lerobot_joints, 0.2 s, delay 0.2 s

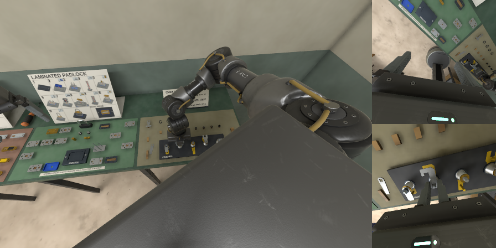R joints 72 28 -114 112 -65 -26 21, 380 -195 53, 0 0 -100, -48 -88 0, 17. L joints 124 25 -121 96 -72 29 158, 549 228 406, 0 0 -100, 0 -100 0, 110. Torso joints 916. Head -36 58. Camera 107 -40 745, 43 -31 -85, -58 -81 0
{"right_j1.pos": 72.4, "right_j2.pos": 27.8, "right_j3.pos": -113.6, "right_j4.pos": 112.2, "right_j5.pos": -65.3, "right_j6.pos": -26.2, "right_j7.pos": 20.6, "right_grip.pos": 16, "left_j1.pos": 123.8, "left_j2.pos": 24.7, "left_j3.pos": -120.8, "left_j4.pos": 96.1, "left_j5.pos": -71.6, "left_j6.pos": 28.6, "left_j7.pos": 157.7, "left_grip.pos": 100, "t1.pos": 916.1, "pan.pos": -35.7, "tilt.pos": 57.7}

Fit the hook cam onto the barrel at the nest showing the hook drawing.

{"right_j1.pos": 71.9, "right_j2.pos": 27.8, "right_j3.pos": -113.7, "right_j4.pos": 111.4, "right_j5.pos": -64.8, "right_j6.pos": -26.4, "right_j7.pos": 19.8, "right_grip.pos": 8, "left_j1.pos": 123.8, "left_j2.pos": 24.6, "left_j3.pos": -120.8, "left_j4.pos": 95.9, "left_j5.pos": -71.6, "left_j6.pos": 28.7, "left_j7.pos": 157.6, "left_grip.pos": 100, "t1.pos": 916.1, "pan.pos": -35.6, "tilt.pos": 57.7}
